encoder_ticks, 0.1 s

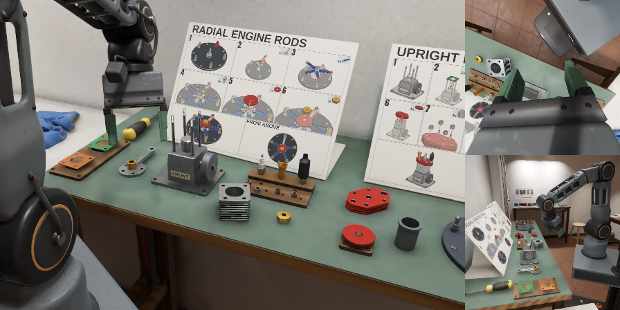R joints -36 0 121 -11 83 -20, 299 127 166, -21 -39 -90, -87 50 -2, 72. Torso joints 462. Base. Camera -5 -469 488, 57 66 -48, 76 -65 2
1640,2048,3428,1919,2990,1817,72,462,0,0,2048

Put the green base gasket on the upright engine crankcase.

1531,2173,3323,1892,3017,1797,72,462,0,0,2048
